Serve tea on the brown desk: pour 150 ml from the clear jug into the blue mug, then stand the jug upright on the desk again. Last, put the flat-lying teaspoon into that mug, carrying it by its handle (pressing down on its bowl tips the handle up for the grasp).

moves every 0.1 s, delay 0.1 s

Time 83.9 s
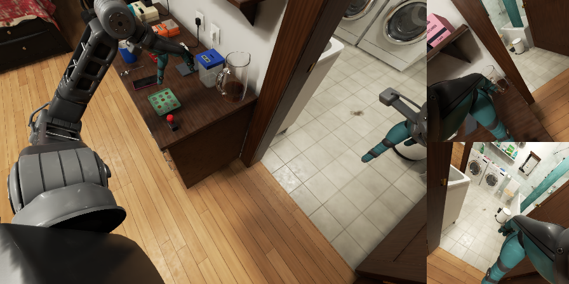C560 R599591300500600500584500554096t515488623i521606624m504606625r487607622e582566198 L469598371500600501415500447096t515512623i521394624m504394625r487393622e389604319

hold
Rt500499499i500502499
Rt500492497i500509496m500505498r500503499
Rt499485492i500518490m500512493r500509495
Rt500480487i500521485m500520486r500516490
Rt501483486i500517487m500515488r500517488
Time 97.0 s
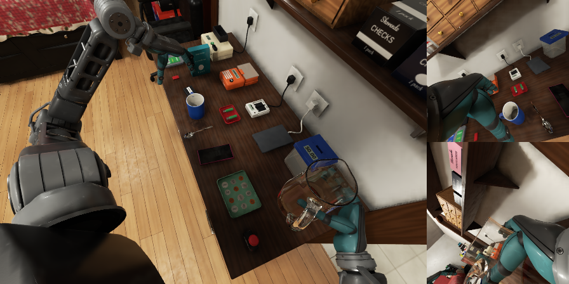C561 R562605280436500577577500564096t514490623i520606624m502602625r486604621e571613137 L470601373500600501415500447096t515512623i521394624m504394625r487393622e391606321

B510552510
B512560512
B513564513
B514566514
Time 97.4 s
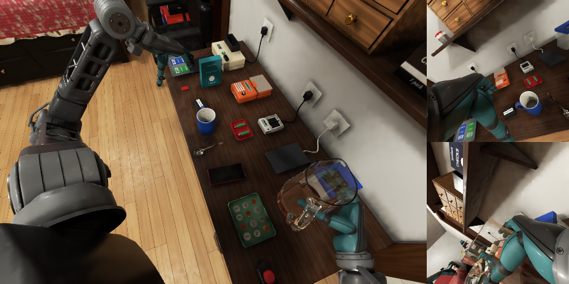C560 R558606280437500577577500563096t513491623i520606624m502602625r486604621e567614135 L467602374500600501415500448096t515512623i521394624m504394625r487393622e388607320

B514565514
B515561513
Rt504530503i500485504m502486501r502488503 B514555512
B512547510
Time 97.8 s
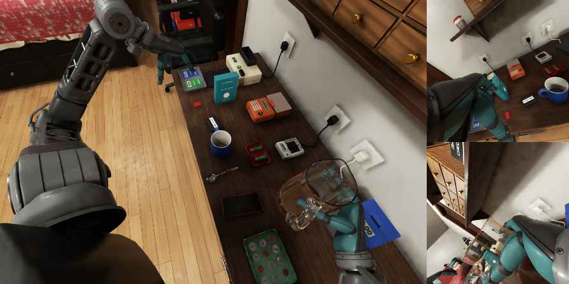C561 R558601282436499577577500564096t513491623i520606624m503602625r486604621e568610136 L467597375500600501415500447096t515512623i521394624m504394625r487393622e388603320

B510538508
B507526506
Rt505530503r502489502 B504513503
hold
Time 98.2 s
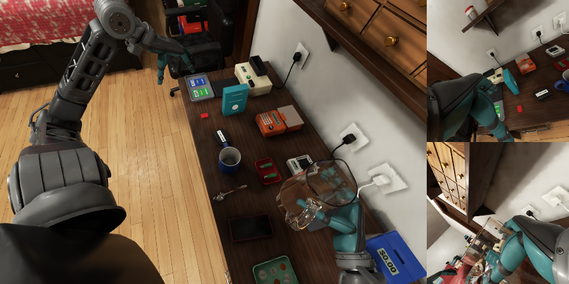C561 R560605279437499578578500563096t513491623i520606624m503602626r486604622e567614135 L470600373500600501414501448096t515512623i521394624m504394625r487393622e389606321

hold
hold
hold
hold
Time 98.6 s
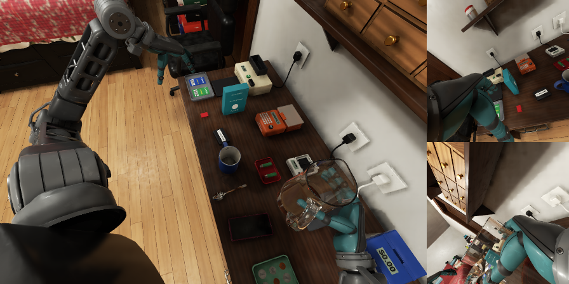C561 R560605277437500578578500563096t513491623i520606624m503602626r487604622e567613135 L470600372500600501414500448096t515512623i521394624m504394625r487393622e389606321

hold
hold
hold
hold
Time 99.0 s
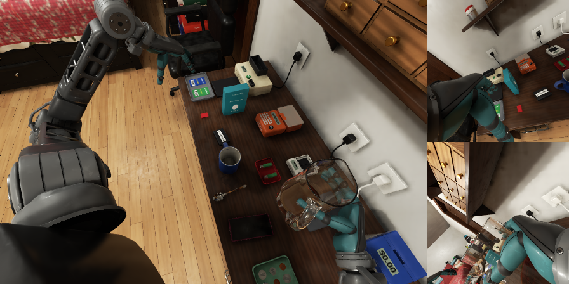C561 R560605277437499578578500563096t513491623i520606624m503602626r487604622e567613135 L470600372500600501414500448096t515512623i521394624m504394625r487393622e389606321

R492498501498497501500
R483498500495493502500t506529503i500485504m501485501r501489502
R474498500493489503500
R471498500492487503500
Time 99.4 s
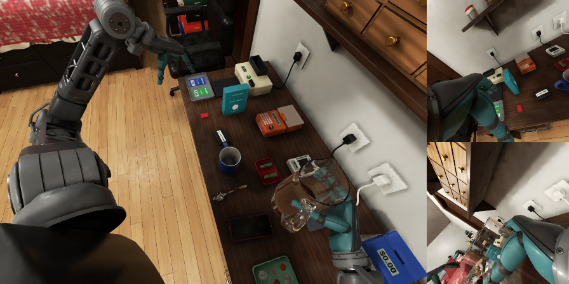C561 R555605277432501573573504568096t513491623i520606624m503602626r486604622e570610136 L470600372500600501414500448096t515512623i521394624m504394625r487393622e389606321

R473499500492489503500
R478499500492491502500e509484508
R477501500493490502500
R472499500493488503500
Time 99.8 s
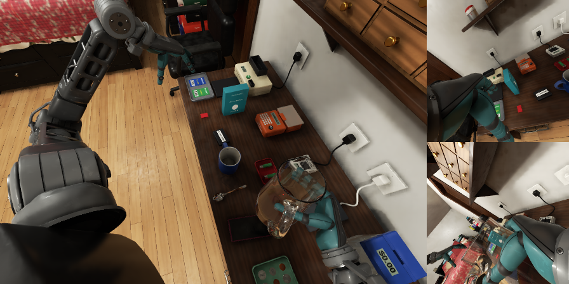C561 R544606277422505562562515577096t514491623i520606624m503602626r486604622e578596139 L470600372500600501414500448096t515512623i521394624m504394625r487393622e389606321

R469498501491486504500
R467499501489486504500
R467501502489486504500
R468503503488487504500
